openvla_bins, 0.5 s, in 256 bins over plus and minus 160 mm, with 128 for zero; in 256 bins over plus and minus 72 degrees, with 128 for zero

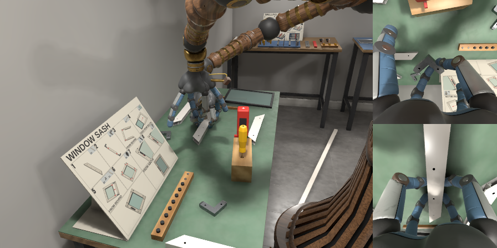R 98 -7 1381, 7 87 48, -44 -40 80, 51, tips 0 -35 177, 35 3 177, 3 35 178, -35 -2 177. L 45 -31 1056, 6 89 45, 44 38 -81, 13, tips 0 16 178, 119 0 176, 0 -16 178, -116 0 177. Base. Camera 653, -6 -89 -46

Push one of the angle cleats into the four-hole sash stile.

128 128 128 128 128 128 47 128 128 128 128 128 128 128 128 128 128 128 128 98 151 184 132 183 156 0 128 128 128 128 128 128 128 128 128 128 128 128 128 128 128
